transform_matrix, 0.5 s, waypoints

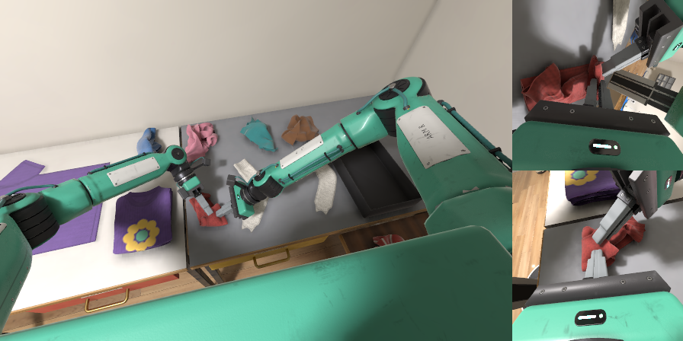R 461 34 831, -1 77 -64, 100 1 0, 0. L 474 72 836, -72 -39 -57, -50 -27 82, 5. Base. Head -12 54. Camera 128 -15 1512, 57 -12 -81, -21 -98 0
right matrix: -0.011 1.000 -0.009 0.461 0.640 0.014 0.768 0.034 0.768 0.003 -0.640 0.831; gripper: 0.000
left matrix: 0.478 -0.505 -0.719 0.474 -0.878 -0.271 -0.394 0.072 0.004 0.819 -0.573 0.836; gripper: 0.005
base: 0.000 0.000 0.000
head: -0.211 0.942

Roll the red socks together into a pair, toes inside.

right matrix: -0.011 1.000 -0.010 0.461 0.640 0.014 0.768 0.034 0.768 0.002 -0.640 0.830
left matrix: 0.478 -0.533 -0.698 0.473 -0.878 -0.284 -0.385 0.071 0.007 0.797 -0.604 0.840; gripper: 0.018
head: -0.215 0.941
